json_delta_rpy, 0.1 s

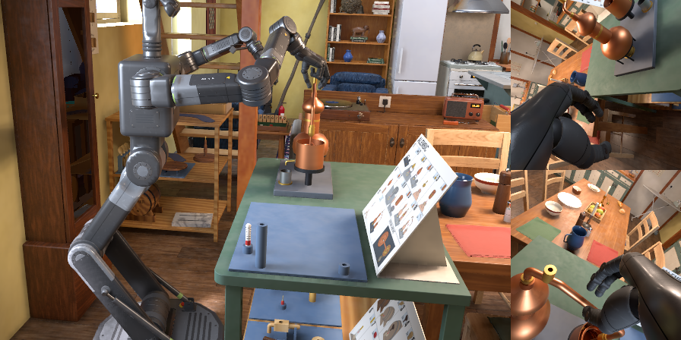R 554 -2 358, 9 17 -98, 99 -15 7, 21, tips 15 29 124, 24 65 125, 6 65 125, -10 42 57, -22 40 52. L 425 449 301, 29 14 -95, -52 85 -3, 36, tips 15 -21 124, 24 -72 126, 7 -72 126, -10 -40 66, -21 -39 60. Base. Camera 283 -1830 609, 4 95 -30, 100 -3 3

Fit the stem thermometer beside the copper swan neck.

{"right": {"position": {"x": -3.4, "y": -7.9, "z": 12.9}, "grip": 0.28, "ring": {"ring_x": 0.1, "ring_y": -1.0, "ring_z": 4.4}}}
